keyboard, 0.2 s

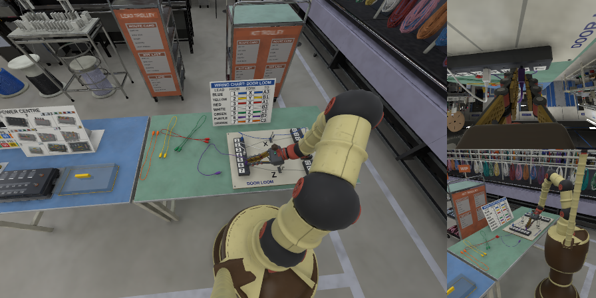R 154 817 435, -84 54 4, -5 0 -100, 12. Base. Head -13 57. Camera 895, 0 84 54, 100 0 0

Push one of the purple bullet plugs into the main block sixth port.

> w1 x12
